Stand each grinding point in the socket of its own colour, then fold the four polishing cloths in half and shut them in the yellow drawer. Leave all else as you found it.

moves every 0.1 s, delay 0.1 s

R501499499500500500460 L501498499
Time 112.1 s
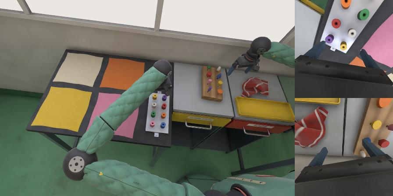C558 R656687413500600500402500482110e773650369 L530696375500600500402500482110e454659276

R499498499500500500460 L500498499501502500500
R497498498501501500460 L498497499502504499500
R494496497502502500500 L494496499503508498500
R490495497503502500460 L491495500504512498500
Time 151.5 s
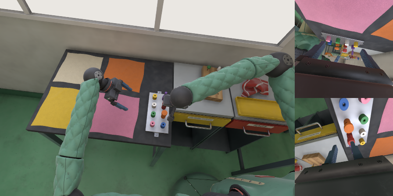C558 R549685355504594534401500513041e664630379 L492687361570570490514500599110e447672242

R546498516
R546499515
R546498515
R546498515
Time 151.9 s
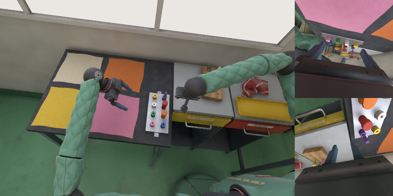C558 R567685368504594534401500513041e687631384 L492687361570570490514500599110e447672242

R546499515
R546499516
R546499515
R546499515
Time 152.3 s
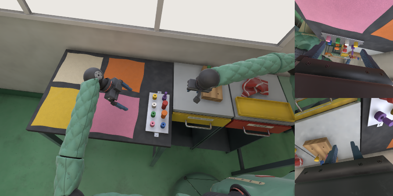C558 R584685380504594534401500513041e705634386 L492687361570570490514500599110e447672242

R546499515
R545499515
R546498516e534507487
R546498516e533507486
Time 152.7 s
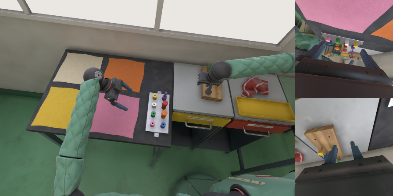C558 R600685392504594534401500513041e723637385 L492687361570570490514500599110e447672242

R546498515e533508485
R546499515e532510485
R545499515e529509485
R546499516
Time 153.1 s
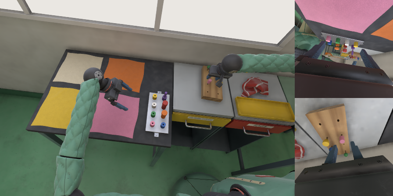C558 R616685404504594533401500513041e740639381 L492687361570570490514500599110e447672242

R545500515
R542505514
R536512512
R523519507
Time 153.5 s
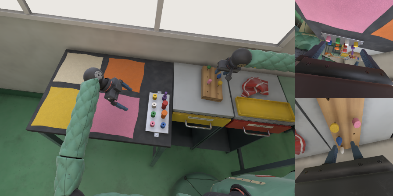C558 R631688414504594533401500513041e753644378 L492687361570570490514500599110e447672242

R511523503
R503524500
R501524499
R500520498e498509504
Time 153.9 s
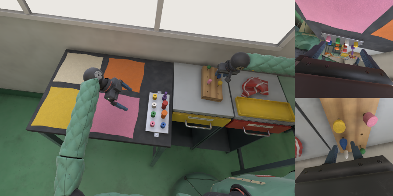C558 R633697416504594534401500513041e756648378 L492687361570570490514500599110e447672242

R501513499
R501505499
hold
hold
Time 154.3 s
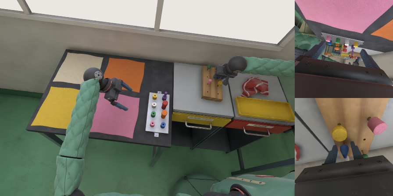C558 R633702416504594534401500513041e756650378 L492687361570570490514500599110e447672242

R500497498500500500495
R500496498
R500496498
R500497499500500500495
hold
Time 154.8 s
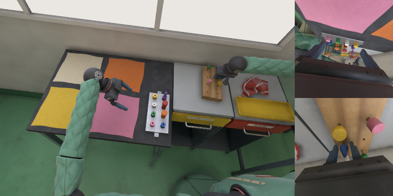C558 R633701416505594534401500513033e755650378 L492687361570570490514500599110e447672242

R501499499500500500495
hold
R501499499501500500495
hold
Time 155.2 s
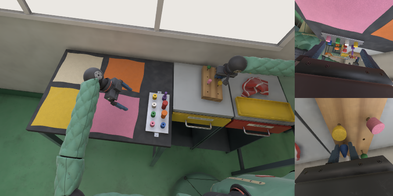C558 R633702416505594534401500513024e755650378 L492687361570570490514500599110e447672242

R501498499500500500495
hold
R501498499500500501495
R501494499
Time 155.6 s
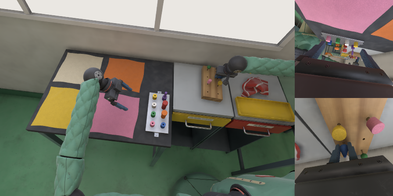C558 R633701416504594534401500513024e756650378 L492687361570570490514500599110e447672242

R501489499500500500500
R500480499
R500473498
R499465498
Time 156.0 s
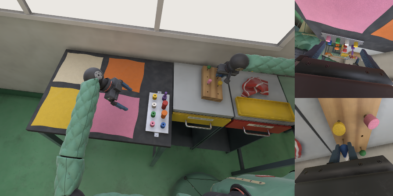C558 R633694416504594534401500513024e755647378 L492687361570570490514500599110e447672242

R496463497
R485469492
R473480486
R463491481e472489518
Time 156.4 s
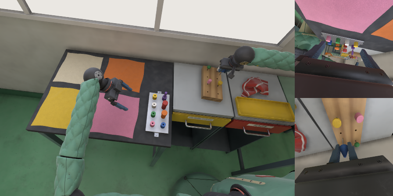C558 R629683413504594534401500513024e753642377 L492687361570570490514500599110e447672242

R458497479e469491520
R458501479e469494520
R459502479
R457501478
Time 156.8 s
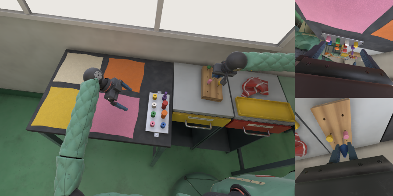C558 R613683399505594534401500513024e737637382 L492687361570570490514500599110e447672242

R457501479
R457501479
R457501479
R458501479
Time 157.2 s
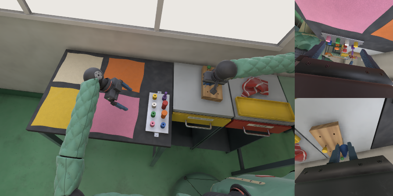C558 R598684385505594534401500513024e720634384 L492687361570570490514500599110e447672242

R459501479
R458501478e457495514
R458500479
R458500479
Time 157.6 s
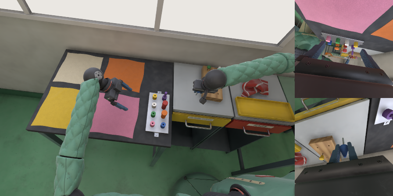C558 R583685373505594534401500514024e703631385 L492687361570570490514500599110e447672242

R458501479
R457501478
R458501478
R458500478
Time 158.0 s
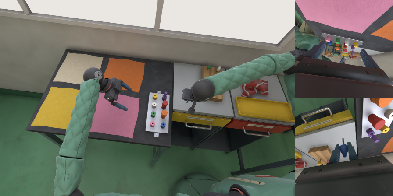C558 R570685361505594534401500514024e689630384 L492687361570570490514500599110e447672242

R457500479
R457501479
R458501479
R459501479
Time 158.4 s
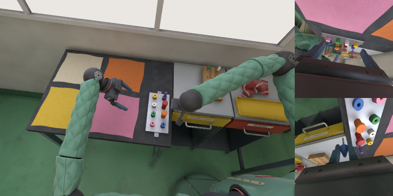C558 R553686346505594534401500513024e665629379 L492687361570570490514500599110e447672242

R461502480
R468505483
R476508487
R485508492
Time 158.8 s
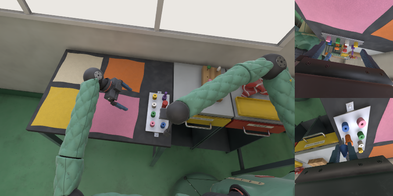C558 R541689336505594534401500513024e651629374 L492687361570570490514500599110e447672242

R491505495
R496502497
R499500497
hold
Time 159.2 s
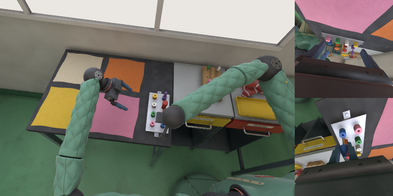C558 R539691334505594534401500513024e648630373 L492687361570570490514500599110e447672242

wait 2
R501499499
R501500498
R500501498
R500502498
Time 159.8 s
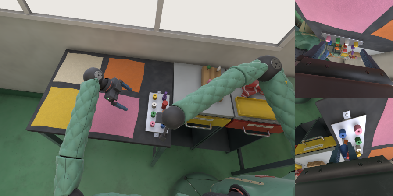C558 R539691334504594534401500513024e648630373 L492687361570570490514500599110e447672242

R500503498
R501504498
R501504499
R501504499
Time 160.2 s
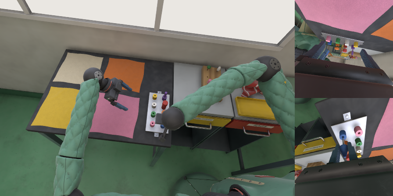C558 R539693334504594534401500513024e648631373 L492687361570570490514500599110e447672242

R501504499
R501504499
R501505498
R501505498
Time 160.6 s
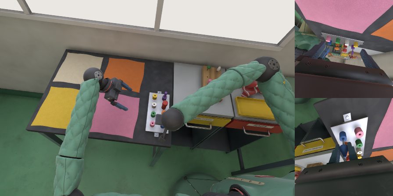C558 R539696334504594534401500513024e648633374 L492687361570570490514500599110e447672242

R501504499
R501504499
R501504499
R501505498
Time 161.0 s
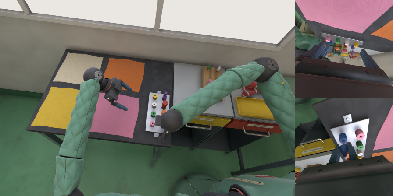C558 R539698334504594534401500513024e647634374 L492687361570570490514500599110e447672242

R501504498
R501503499
R501502498
R501502498
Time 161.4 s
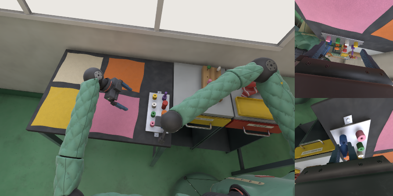C558 R539700334504594534401500513024e647634374 L492687361570570490514500599110e447672242

R501502498
R501502498
hold
R501498499500500500500
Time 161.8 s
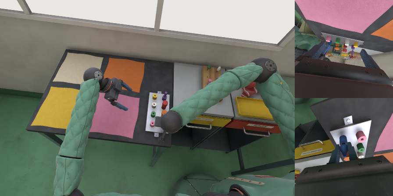C558 R539701334504594534401500513024e647635374 L492687361570570490514500599110e447672242

hold
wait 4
R501499498500500500514
hold
hold
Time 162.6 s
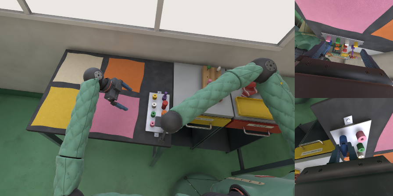C558 R539701334504594534401500513034e647635374 L492687361570570490514500599110e447672242

hold
hold
hold
hold
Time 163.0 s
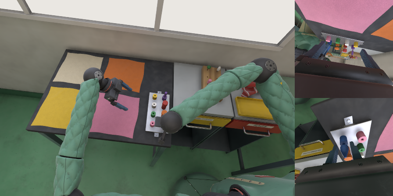C558 R539701334504594534401500513038e647635374 L492687361570570490514500599110e447672242

hold
R500493499
R501486499
R501476499
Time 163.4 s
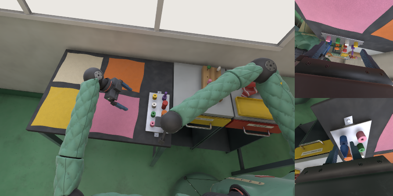C558 R538700334504594534401500513038e647634374 L492687361570570490514500599110e447672242

R502470500
R509469502
R519472506500500500506
R531481510
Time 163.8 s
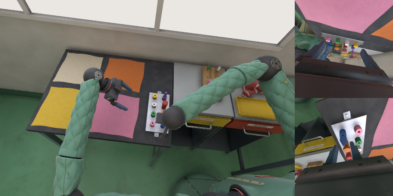C558 R539690334504594534401500513038e649629373 L492687361570570490514500599110e447672242

R540490514
R543496515
R545498515
R544498515
